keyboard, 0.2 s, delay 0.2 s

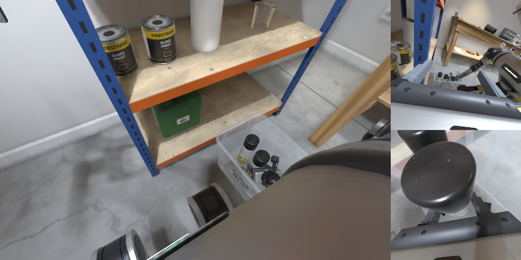R 296 777 349, -6 68 73, 100 0 8, 65. L -268 93 221, 94 15 30, 32 -14 -94, 110. Camera 880, 0 81 59, 100 0 0

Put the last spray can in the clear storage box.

R> f1 z27
